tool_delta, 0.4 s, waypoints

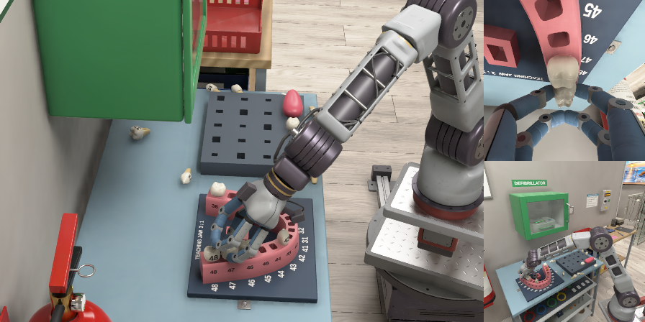R -7 1013 1087, -60 79 -13, 21 1 -98, 21, tips 18 -18 146, 18 19 147, -18 5 141, -18 -5 141. Base. Camera 1100, 2 60 80, 100 -3 0

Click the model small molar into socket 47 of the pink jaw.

R509500513500500500485t500534481i500451467m500469478r500531477
